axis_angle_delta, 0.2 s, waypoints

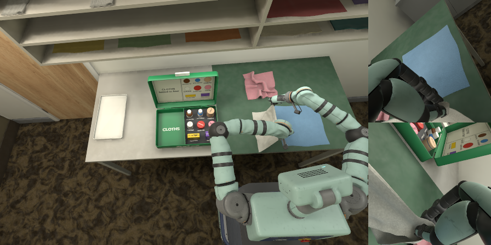R 645 -106 148, 27 -3 -96, 24 97 4, 0, tips 13 29 103, 17 38 104, 4 36 104. L 423 -107 168, -3 9 -100, -38 92 9, 0, tips 13 -26 104, 17 -37 104, 3 -36 104. Base. Camera 94 363 1209, 40 5 -92, -3 -100 -7

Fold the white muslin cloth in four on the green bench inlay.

right position: 0.1 -1.6 -1.5; rotation: -0.91 0.24 -0.34 0.1; thumb: 0.3 2.6 -1.2; index: -0.2 -1.7 -1.0; middle: 0.1 -0.8 -0.5
left position: -0.1 -1.6 -1.4; rotation: -0.98 -0.21 0.00 1.7; thumb: 0.3 -3.0 -1.3; index: -0.3 1.7 -1.0; middle: 0.1 0.8 -0.4
base: 0.0 0.0 0.0
